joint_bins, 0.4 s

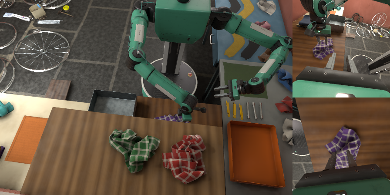R joints 93 0 -105 63 -80 78 -39, 665 84 111, 1 0 -100, 98 18 0, 34. L joints 72 70 -72 107 136 -62 -67, 536 250 240, 1 -85 -53, -100 0 -1, 35. Torso joints 576. Base. Camera 1162 -67 1277, -46 -7 -88, -13 99 -1

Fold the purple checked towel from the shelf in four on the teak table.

129 135 124 149 125 121 192 80 119 130 139 121 156 127 112 81 128 128 128 128
